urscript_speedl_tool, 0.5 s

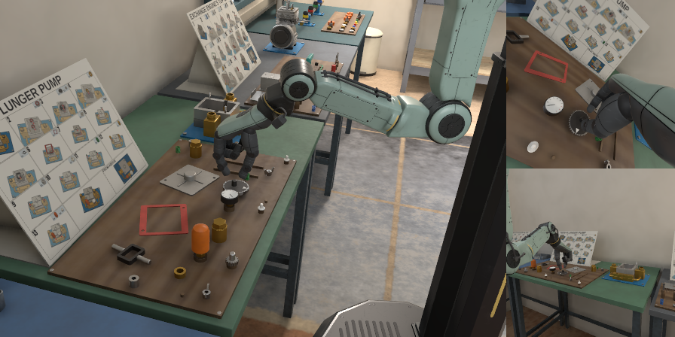R -10 592 1068, 0 100 0, -96 0 28, 9, tips 19 36 149, 21 75 150, 8 53 90, -14 48 80. Base. Camera 1458, 3 48 88, 100 -6 0

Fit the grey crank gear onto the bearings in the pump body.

speedl(in_tool([-0.001, 0.000, 0.037, -0.02, 0.00, 0.00]), a=5)
rq_move(235)
set_thumb([0.000, 0.000, 0.000])
set_index([0.000, 0.000, 0.000])
set_middle([0.000, 0.000, 0.000])
set_ring([0.000, 0.000, 0.000])
set_base([0.000, 0.000, 0.000])
